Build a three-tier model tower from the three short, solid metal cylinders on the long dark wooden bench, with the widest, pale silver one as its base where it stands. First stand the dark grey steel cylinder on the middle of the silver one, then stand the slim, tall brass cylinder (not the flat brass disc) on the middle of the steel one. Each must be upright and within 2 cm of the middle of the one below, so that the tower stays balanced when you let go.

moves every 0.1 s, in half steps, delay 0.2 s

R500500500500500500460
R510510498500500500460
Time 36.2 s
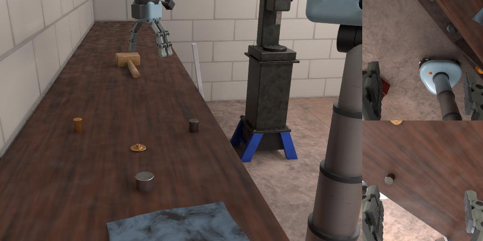C522 R477554514500600499421500561104e507482587 L583554348501600500421500561104e629522408

R521526493499502503460
R536544487498502505464 L501498502
R549558483496502506500
R557566482492502508500
R563566484491502508500
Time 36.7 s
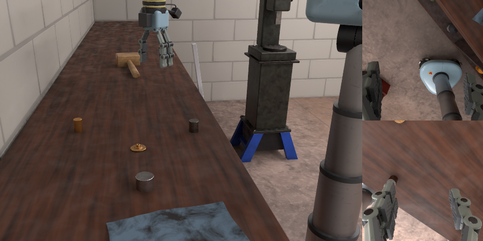C522 R483561512498600498422499562066e509492588 L583554348501600500421501561104e629522408

R565566485487502510500
R566566486483500512500
R567564493483498512500
R565562498483496512500
R557556501484496509500
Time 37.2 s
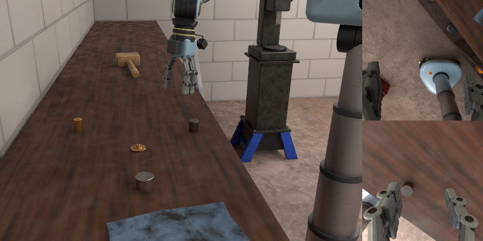C522 R500580508488598487423499563062e520511592 L583554348501600500421500561104e629522408

R547546503486496508500
R532528503492498506500
R514510503
hold
hold
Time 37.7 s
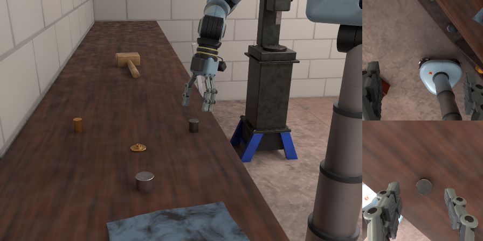C522 R512592508481595476421500562062e538523599 L583554348501600500421500561104e629522408

R500504500
R498522501
R496542500
R495550498
R496548495
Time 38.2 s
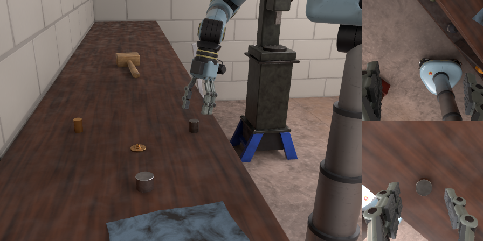C522 R512595508481595476421500562062e541526598 L583554348501600500421500561104e629522408

R496534495
R498520496498500501460
R500510500498500501460
R501504502500500500460
R500502500500500500460
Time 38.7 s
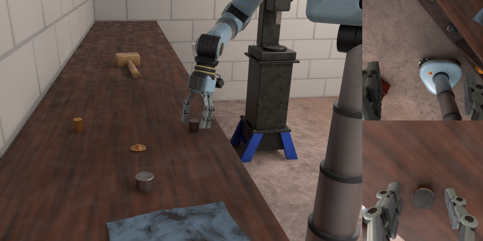C522 R510605507481595475421500561061e551536594 L583554348501600500421500561104e629522408

R500500500500500500460
R500498500500500500469
hold
hold
hold
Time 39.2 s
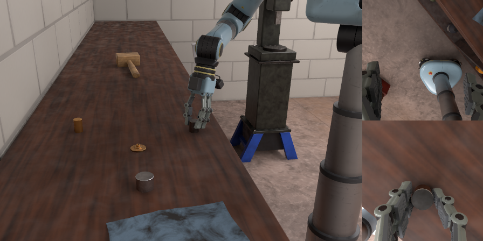C522 R510606507481595475421500561030e551537594 L583554348501600500421500561104e629522408

hold
R502498499
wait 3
R500474500
R497452493
R488448468
R477456438
R470470415
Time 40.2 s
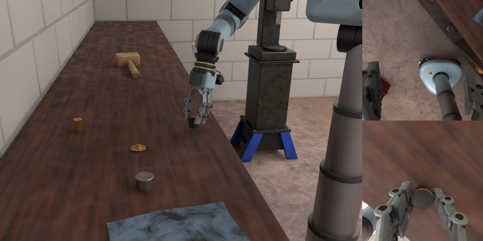C522 R510602507481595475421500561030e548534595 L583554348501600500421500561104e629522408

R465482404
R466488401
R466490401
R466490401
R465490400
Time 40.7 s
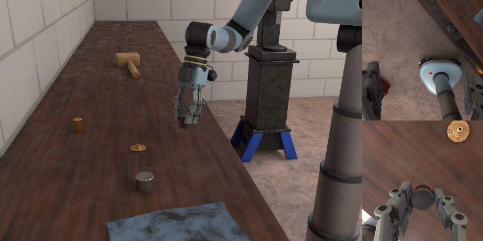C522 R502593484482595476421500561030e550551568 L583554348501600500421501561104e629522408

R465490400
R464490402
R465488404
R465488404
R464490402
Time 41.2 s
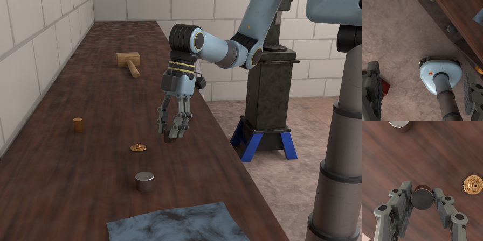C522 R492591457482595476421500561030e549556533 L583554348501600500421501561104e629522408

R464490407
R469490420
R475492439
R487494466
hold
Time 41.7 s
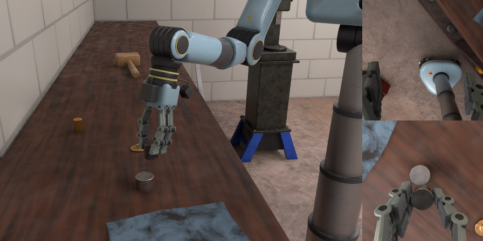C522 R482589432482595476421500561030e543547507 L583554348501600500421501561104e629522408

hold
hold
hold
hold
R499500503
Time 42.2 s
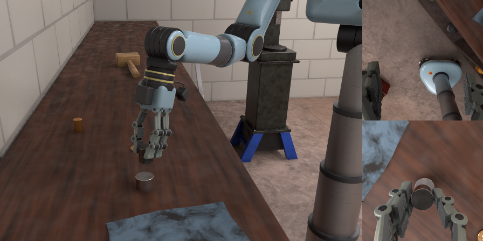C522 R481589427481595475421500561030e542544503 L583554348501600500421500561104e629522408

R499500503
hold
hold
R498516501
R496534500
R496536502
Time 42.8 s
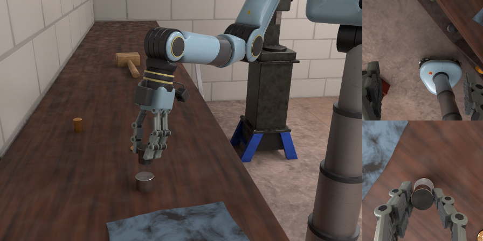C522 R481589427481595475421500561030e542544503 L583554348501600500421500561104e629522408

R498526501
R501518502
R503512501
hold
hold
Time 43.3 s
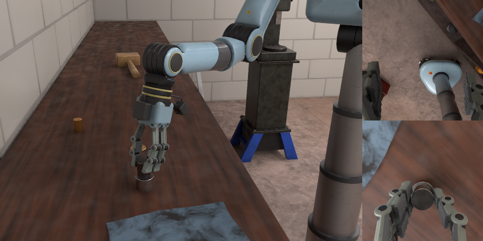C522 R480597427481595475421500561030e542544503 L583554348501600500421501561104e629522408

R500502500500500500532
R500500500
hold
hold
hold
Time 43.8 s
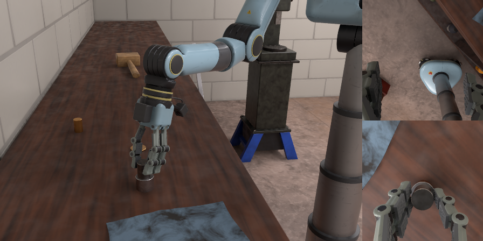C522 R480598427481595475421500561037e542544503 L583554348501600500421500561104e629522408

hold
hold
hold
R503482503
R506460508
R503438516
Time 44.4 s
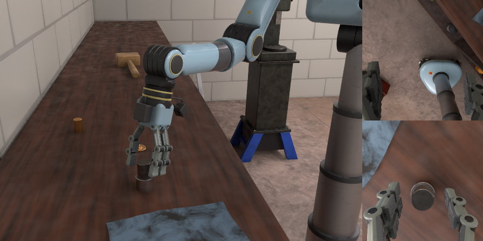C522 R480598427481595475421500561062e542544503 L583554348501600500421500561104e629522408

R496432530
R475454552502502499500
R453484573501504497500
R442502582499504498500
R440508583500504500500
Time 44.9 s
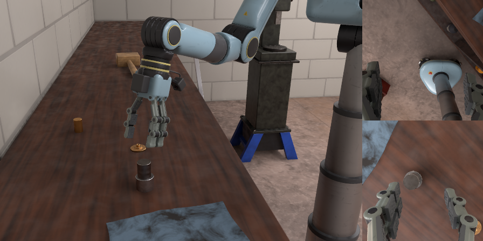C522 R477584436480595476422500562062e540546508 L583554348501600500421500561104e629522408

R442508582500504500500
R442510582500504500500
R442510582500504500500
R443510584502504499500
R442508582500504500500
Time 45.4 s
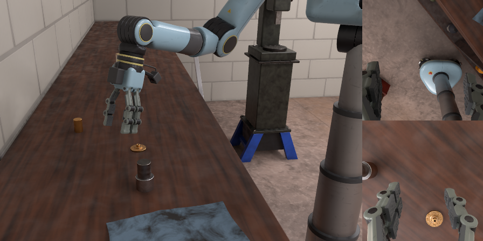C522 R461587458480595476424500565062e529544527 L583554348501600500421500561104e629522408

R442508582501504502500
R442508582501504502500
R442508582500504500500
R442508582500504500500
R442508582500504500500
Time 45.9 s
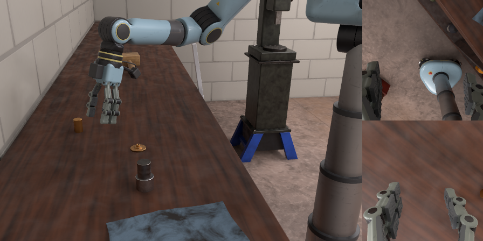C522 R445589481479595477426500568062e520538542 L583554348501600500421500561104e629522408

R444508581500504500500
R445508579501504502500
R453506566501504502500
R463504551
R480502530
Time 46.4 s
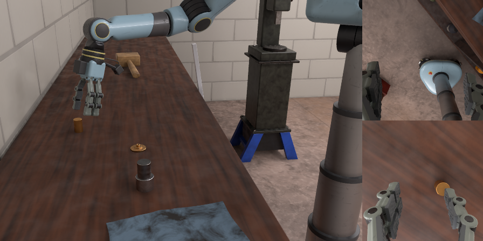C522 R429592502479595478429501570062e513530551 L583554348501600500421500561104e629522408

hold
hold
hold
hold
hold
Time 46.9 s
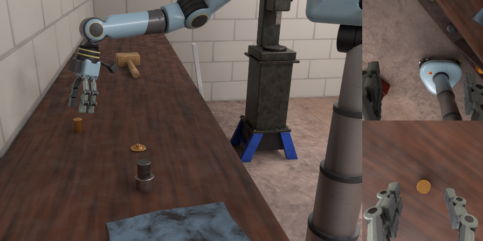C522 R425592508478595478429500571062e511527551 L583554348501600500421500561104e629522408

hold
R502498499
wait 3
R497520499
R495542498
R494550496
R493544494
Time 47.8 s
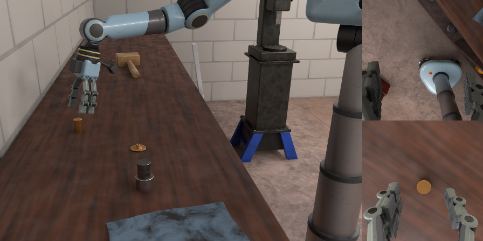C522 R425594507478595478429500571062e511528550 L583554348501600500421500561104e629522408

R496532495
R499520498500502500460
R500510500500502500460
R500504500501500502460
R500500500501500502460
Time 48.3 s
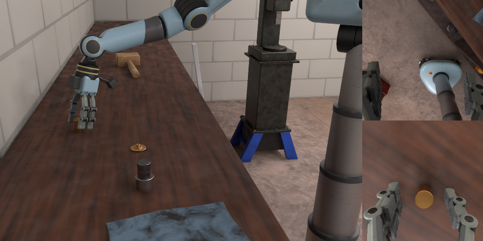C522 R424605506479595478430501571060e509527541 L583554348501600500421501561104e629522408

R501500502500500500463
hold
hold
hold
hold
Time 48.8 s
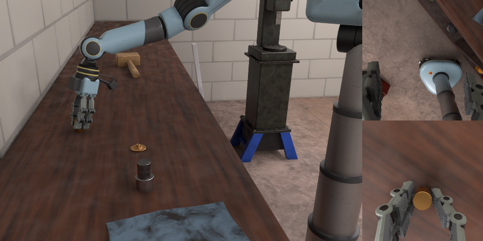C522 R424605506478595478430500571025e509527540 L583554348501600500421500561104e629522408

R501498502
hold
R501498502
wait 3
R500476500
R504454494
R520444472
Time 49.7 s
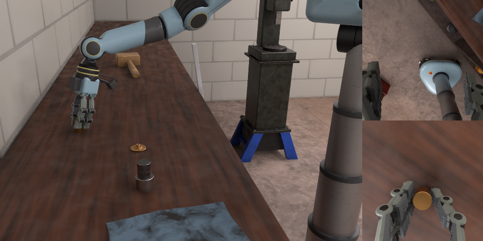C522 R424605506478595478430500571025e509527540 L583554348501600500421501561104e629522408

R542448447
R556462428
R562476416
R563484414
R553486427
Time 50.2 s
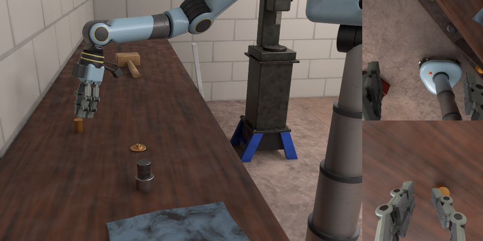C522 R429594499477595479430499571025e514532547 L583554348501600500421500561104e629522408

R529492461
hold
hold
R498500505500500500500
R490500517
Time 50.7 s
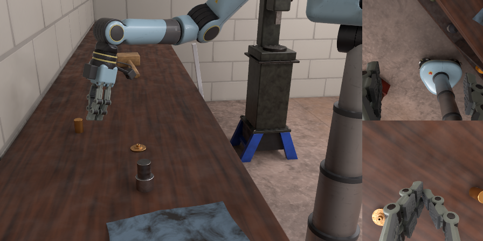C522 R441590482478595478430500571000e518537543 L583554348501600500421500561104e629522408

R480502535
R469504555
R460504568500500500540
R456504574500500500540
R455504572500500500540
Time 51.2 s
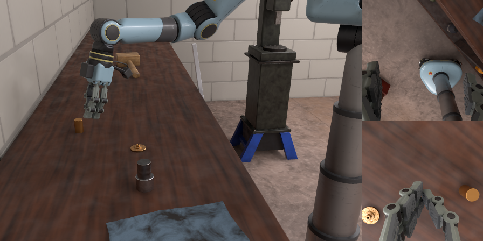C522 R437591489478595479430500571000e516534546 L583554348501600500421500561104e629522408

R464502562500500500540
R472502547500500500537
R486500528501500502500
hold
hold
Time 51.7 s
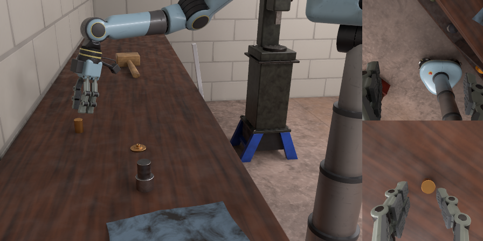C522 R427592506479595478430501571048e511528551 L583554348501600500421500561104e629522408

hold
hold
hold
R497522497
R493544494
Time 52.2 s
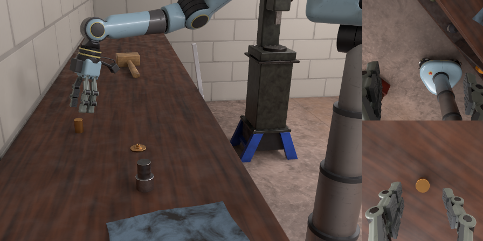C522 R426592508478595478430500571057e511528552 L583554348501600500421500561104e629522408

R494550492
R495544493
R496532495
R498520496500500500460
R500510500500500500460
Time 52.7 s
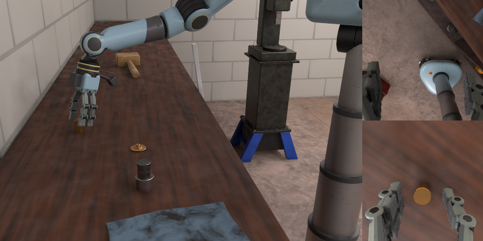C522 R424602506478595478430500571057e510528544 L583554348501600500421501561104e629522408

R500504500500500500460
R500500500501500502460
R500500500501500502463
R501500502500500500500
hold
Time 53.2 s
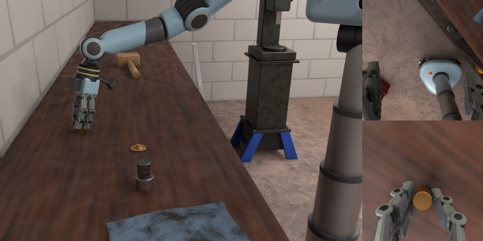C522 R424605506478595478430500571025e510527540 L583554348501600500421500561104e629522408

hold
hold
R502478499
R506454493
R520442472
R539446448
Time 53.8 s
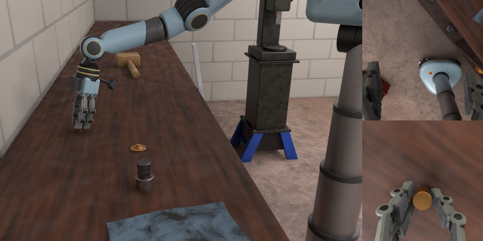C522 R424605506478595478430500571025e510528542 L583554348501600500421500561104e629522408

R553460427
R560474417
R563480414
R563482414
R563482414
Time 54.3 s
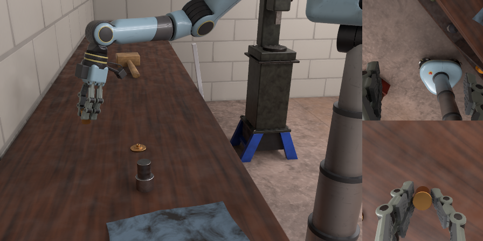C522 R435592491478595479430499571025e515534546 L583554348501600500421501561104e629522408

R563480414
R563480414
R563482414
R562480416
R562480416
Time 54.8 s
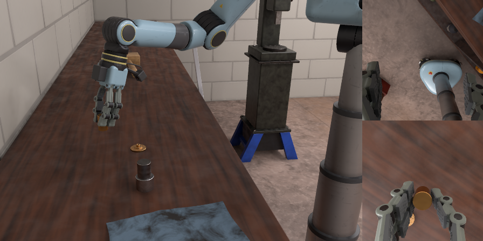C522 R451588468478595479430500571025e523541534 L583554348501600500421501561104e629522408

R562482416
R564482416
R564482416
R560480417
R552484429
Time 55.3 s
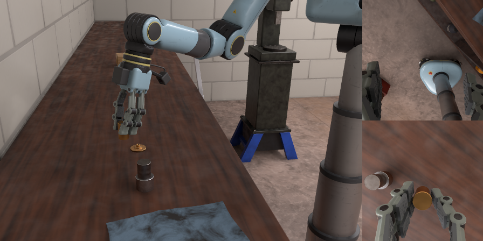C522 R468583445478595479430500571025e533545515 L583554348501600500421501561104e629522408

R540486447
R522492471
hold
hold
hold
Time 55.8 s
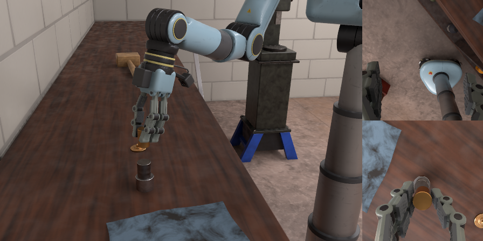C522 R480580428478595479430500571025e542543501 L583554348501600500421500561104e629522408

R499518498
R498536494
R498538494
R499528498
R501520502
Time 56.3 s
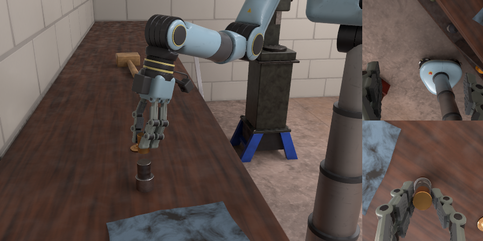C522 R480584427478595479430500571025e542543501 L583554348501600500421500561104e629522408

R501512502
R501504502
hold
hold
R501504502500500500532
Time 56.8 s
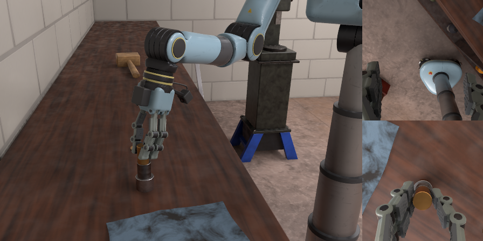C522 R479589427478595478430500571025e542543501 L583554348501600500421500561104e629522408

hold
hold
R500498500
hold
hold
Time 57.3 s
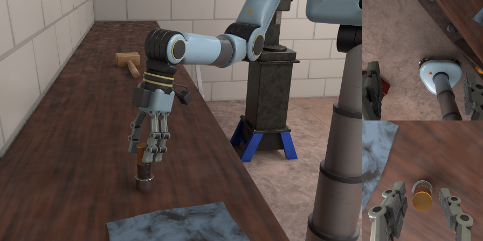C522 R479590427478595478430500571055e542544501 L583554348501600500421500561104e629522408

R503488501
R504472505
R508448509
R513426516
R525418528
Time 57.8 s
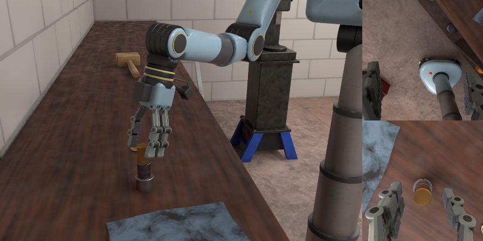C522 R480587427478595478430500571057e542544501 L583554348501600500421500561104e629522408

R539424544
R544436551
R540450546
R529468531
R513488514
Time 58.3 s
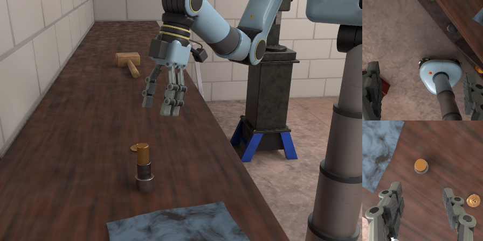C522 R489566438477595477429500571057e545548506 L583554348501600500421500561104e629522408

hold
R500500500
hold
hold
hold
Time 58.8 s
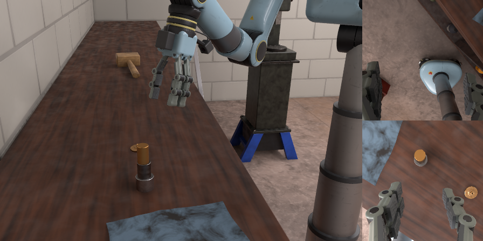C522 R491563440478595478430500571057e546549508 L583554348501600500421500561104e629522408

hold
hold
hold
hold
hold
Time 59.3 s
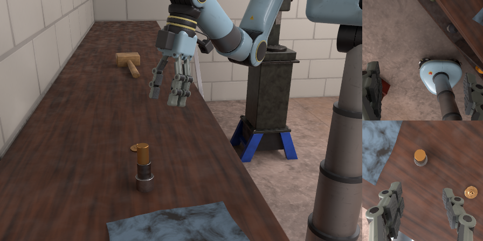C522 R491563440478595478430500571057e546549508 L583554348501600500421500561104e629522408

hold
hold
hold
hold
hold
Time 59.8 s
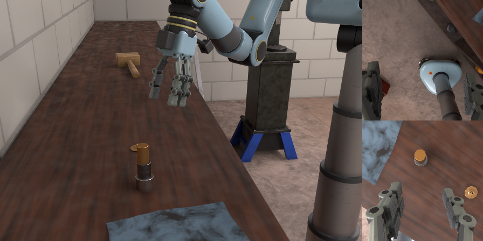C522 R491563440478595478430500571057e546549508 L583554348501600500421500561104e629522408

done
